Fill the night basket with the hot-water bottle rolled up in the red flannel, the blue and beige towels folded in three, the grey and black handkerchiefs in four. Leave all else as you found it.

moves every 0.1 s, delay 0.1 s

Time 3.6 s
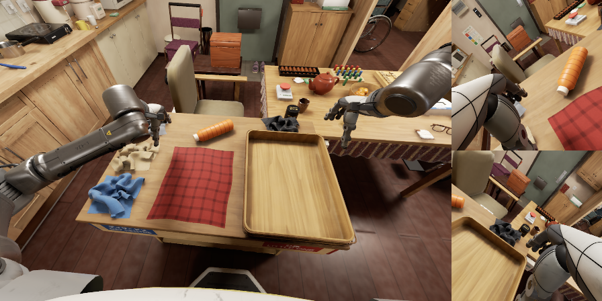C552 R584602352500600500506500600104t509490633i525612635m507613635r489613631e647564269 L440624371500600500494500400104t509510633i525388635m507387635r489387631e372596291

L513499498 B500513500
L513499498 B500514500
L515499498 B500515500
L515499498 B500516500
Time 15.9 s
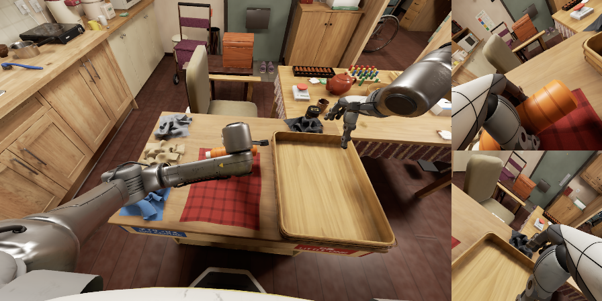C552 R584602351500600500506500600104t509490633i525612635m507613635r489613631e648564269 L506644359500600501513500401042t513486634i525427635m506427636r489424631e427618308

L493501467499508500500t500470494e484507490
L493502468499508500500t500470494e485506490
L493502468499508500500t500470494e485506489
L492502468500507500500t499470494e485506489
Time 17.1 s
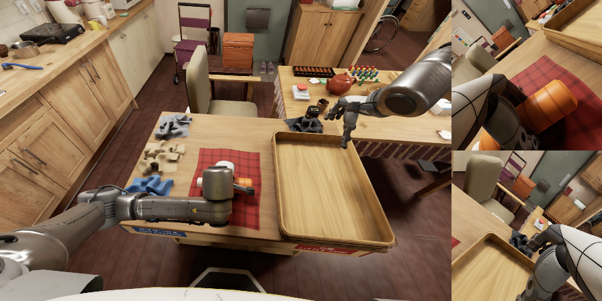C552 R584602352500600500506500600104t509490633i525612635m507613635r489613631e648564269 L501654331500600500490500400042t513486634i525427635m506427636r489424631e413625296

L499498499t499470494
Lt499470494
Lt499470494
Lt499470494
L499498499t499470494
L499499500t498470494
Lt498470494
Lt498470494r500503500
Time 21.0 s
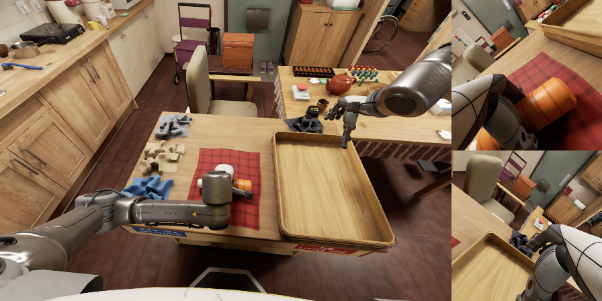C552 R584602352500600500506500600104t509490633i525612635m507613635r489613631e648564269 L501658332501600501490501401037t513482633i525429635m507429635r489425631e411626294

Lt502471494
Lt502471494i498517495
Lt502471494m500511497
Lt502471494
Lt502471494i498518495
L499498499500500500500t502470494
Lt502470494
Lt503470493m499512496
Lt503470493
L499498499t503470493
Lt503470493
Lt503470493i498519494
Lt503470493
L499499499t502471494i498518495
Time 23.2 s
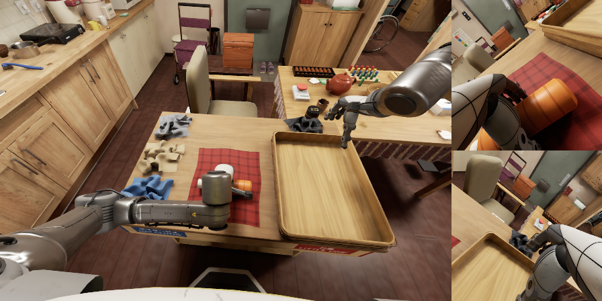C552 R584602352500600500506500600104t509490633i525612635m507613635r489613631e648564269 L501658332501600501490501401077t511495634i525402635m507402635r489404631e411626294

hold
hold
hold
hold
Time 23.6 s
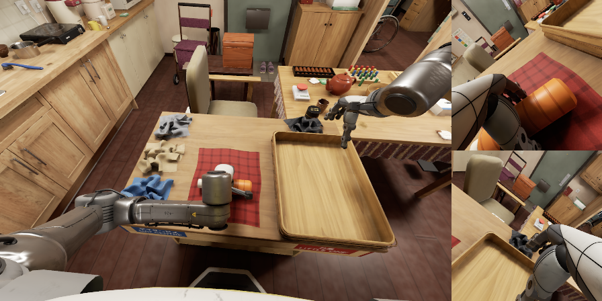C552 R584602352500600500506500600104t509490633i525612635m507613635r489613631e648564269 L501658332501600501490501401074t511494634i525404635m507404636r489404631e411626294

hold
R498499498
R494502494t501503501i500496501m500496500r500496500 L499495499
R490505489t501507501i500493501m500493500r500493500 L499489499
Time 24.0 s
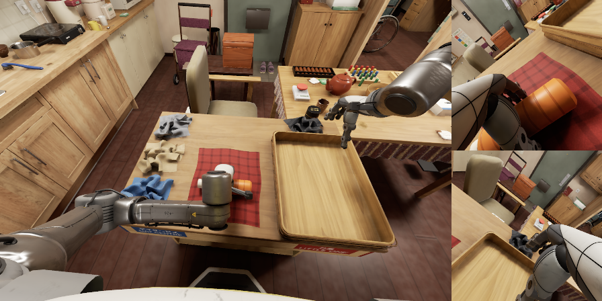C552 R583602351500600500506500600104t509490633i525612635m507613635r489613631e648564269 L501658332501600501490501401074t511494634i525404635m507404636r489404631e411626294

R485508484t502510500i500491500m500490500r500490500 L499483499
R480510480t502510500i500491499m500490500r500490500 L498479499
R476512478t501509500i500491500m500490500r500490500 L496478498499500501500
R475514477t501509500i500490500m500490500r500490500 L494479497e501494509
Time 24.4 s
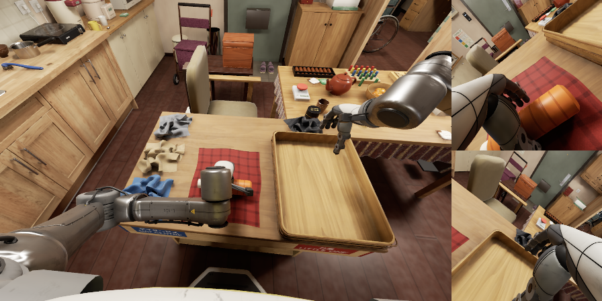C552 R577606344500600500506500600082t511502634i525599635m506600635r489600631e647567270 L500650332501600501490501401074t511494634i525404635m507404636r489403631e412624296

R477512479500501500500t502510500i500490500m500489500r500490500 L491483495e497494506
R479510482t502510500i500490500m500489500r500489500 L489487493e495496502
R484507487t502510500i500490500m500489500r500489500 L490491493500499501500e495498500
R489505491500501500500t502510500i500489500m500489500r500489500 L492494495
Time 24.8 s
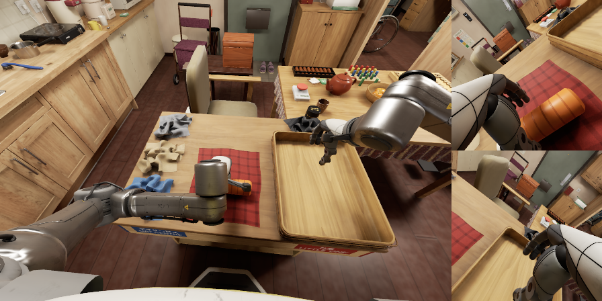C552 R568611336500600500507500600056t513514634i525587636m506586635r489587631e644572273 L497643329500600500490500401074t511494634i525404635m507404636r489403631e411623297

R494502495t502509500i500493500m500495500r500495500
Rt501507500i500495500m500495500r500495500
Rt500503500i500496500m500496500r500496500 L499499499
Rt500499500i500499500m500499500
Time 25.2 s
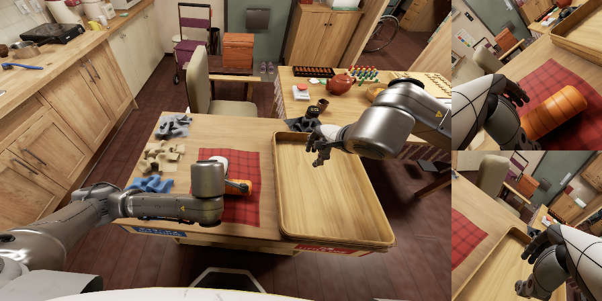C552 R566613335500600500508500600036t514525634i525577636m506577635r489578631e644573274 L495643329499600500490500400074t511494634i525404635m507404636r489403631e410623297

Rt500507499i500494499m500498499
Rt500501500i500499500m500499500
R498499498t500502500i500498500
R498498498t500498500i500502500
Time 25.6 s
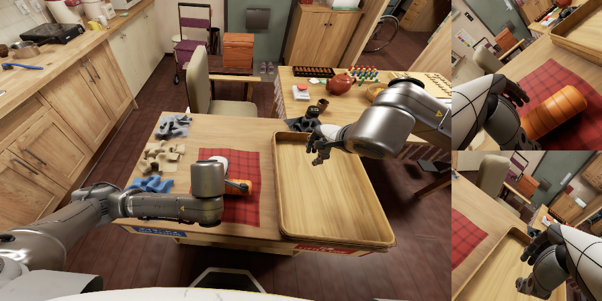C552 R566613335500600500508500600030t515528634i525573635m506575635r489575631e644573274 L495643329499600500490500400074t511494634i525404635m507404636r489403631e410623297

Rt500499500
hold
hold
R493500495 L496499497t500498500i500502500m500502500r500502500
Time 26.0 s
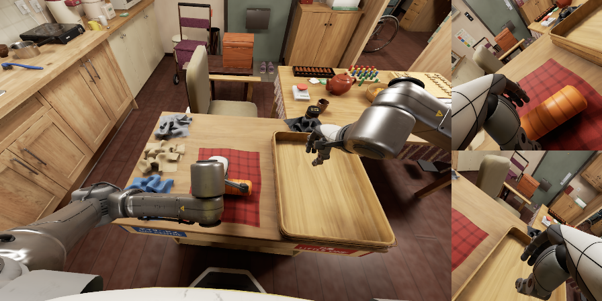C552 R566612334500600500508500600032t515527634i525575635m506575635r489575631e644573274 L495643329499600500490500400074t511494634i525404635m507404636r489403631e410623297

R487502491 L493499495t501495500i500506500m500505500r500505500
R481503487 L489500493t501492500i500509500m500508500r500509500
R476505483 L487500491t502490500i500510500m500510500r500510500
R471509480499501499500 L485499489t502489500i500510500m500511500r500511500
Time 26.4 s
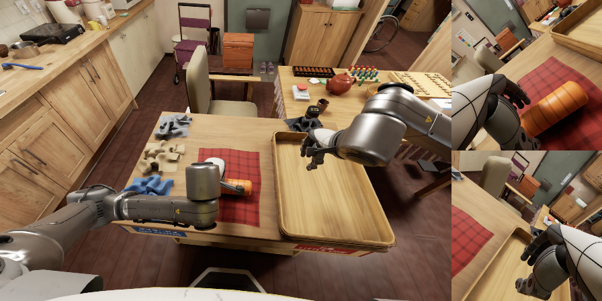C552 R558614329500600501508499600032t515527634i525575635m506575635r489575631e640577280 L492643326499600500490500400057t513486634i525413635m507412636r489413631e406623295

R468512478 L483499487499500499500t502490500i500510500m500511500r500510500
R467514478e474517528 L481499487t501491500i500505500m500505500r500505500
R467515478500500500500e475502532 L482500487500500500500t500498500i500505500m500505500r500505500
R473512483500499500500e481465540 L486500490t500498500m500504500
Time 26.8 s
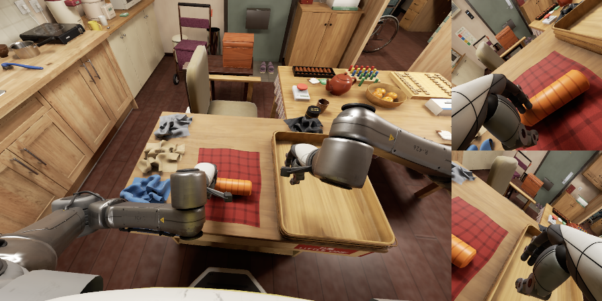C552 R545621320500600500509500600032t515527634i525575635m506575635r489575631e629583292 L484643321500600500490500400037t514476634i525423635m507422636r489422631e399623289

R482509489e483430545 L491500493i500501500m500501500
R488508491e474410547 L493499494t501489498i499505499m500503499
R493507492499501500500e465413541 L494499494t500499500i500501500m500501500e500511483
R494506492499502500500e463437530 L493499494t500496500i500503500m500502500e505522470
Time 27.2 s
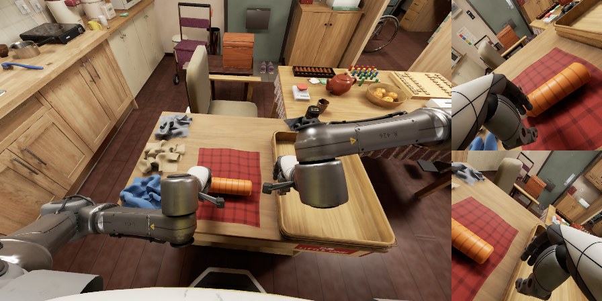C552 R539625316500600501508499600032t515527634i525575635m506575635r489575631e617551311 L481643318500600499490499400027t515470633i524427635m507426635r489424631e397625284

R488511488e460473526 L492499492500501499500t499503501i500498500m500499500e519539444
R481519483e455504527 L488499488e543555412
R478525481e456526523 L483502486i500498500e564552394
R478529480 L481505486501499501500e573535398
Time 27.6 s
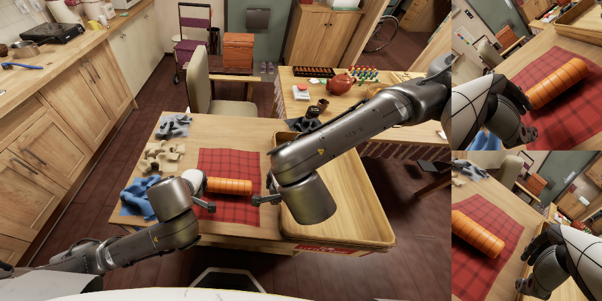C552 R532633310500600500510500600032t515527634i525575635m506575635r489575631e598549323 L476642314502600499489499401031t515473634i524425635m507425635r489424631e414644251

R480531483e463535513 L481511486t500501500e551515421
R484532486e460523512 L484517487501499502500e513502449
R487530488e462513510 L487519490e490496468
R489525491e466508507 L489518493
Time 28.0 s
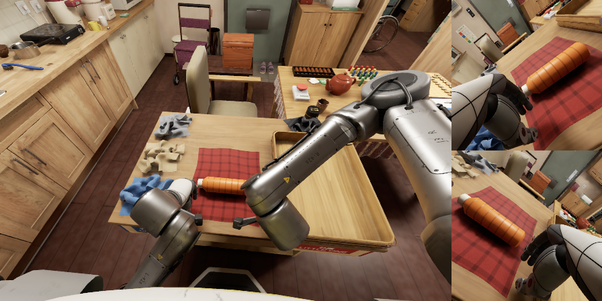C552 R525647303500600500509500600032t515527634i525575635m506575635r489575631e581561328 L469649309500600499490499401032t515473634i525425635m507425635r489424631e424647226

R493519493e475507504 L492514494
R497514494e482505502 L495509495
R499508496e490502501 L498505496
R499503499
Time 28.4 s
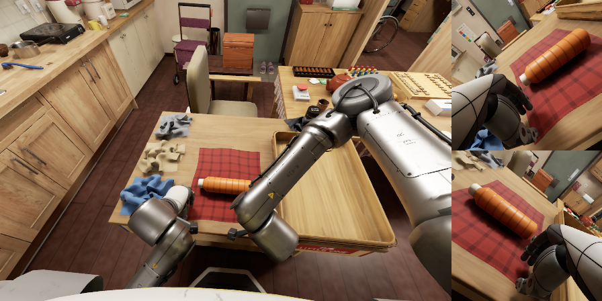C552 R523654301500600500510500600032t515527634i525575635m506575635r489575631e572563329 L467654307500600499490499400032t515473634i525425635m507425635r489424631e420645220

hold
hold
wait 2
R501499499
R502499499 L501499499
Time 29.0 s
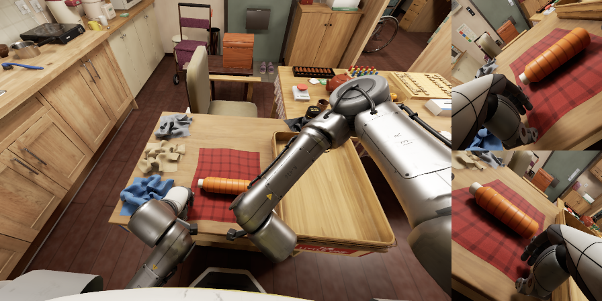C552 R522654301500600500510500600032t515527634i525575635m506575635r489575631e572563329 L467654307500600499490500400032t515473634i525425635m507425635r489424631e420645220

hold
L501500499
hold
hold
R500500501 L501500500
